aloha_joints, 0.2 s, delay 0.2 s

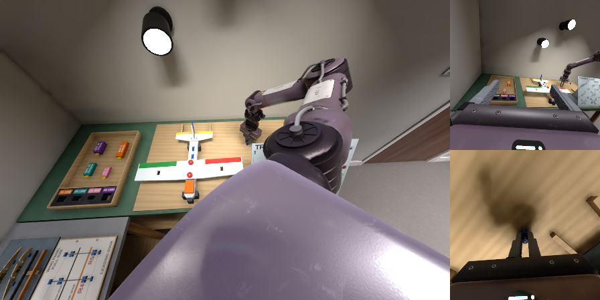R joints 60 87 -102 81 -49 4 1, 312 -579 36, 0 -1 -100, -100 8 0, 12. L joints -33 67 44 93 -59 61 -136, 449 397 403, 48 -88 -7, -87 -48 10, 110. Torso joints 828. Base. Head -53 55. Camera 97 -58 728, 34 -46 -82, -80 -60 0
[-0.572, 1.167, 0.768, 1.622, -1.036, 1.062, -2.373, 1.00, 1.054, 1.512, -1.780, 1.412, -0.849, 0.071, 0.010, 0.10, 0.828, 0.000, 0.000, 0.000, -0.930, 0.958]

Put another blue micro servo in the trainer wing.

[-0.573, 1.167, 0.768, 1.622, -1.037, 1.062, -2.373, 1.00, 1.062, 1.526, -1.771, 1.427, -0.866, 0.066, 0.007, 0.00, 0.828, 0.000, 0.000, 0.000, -0.929, 0.958]
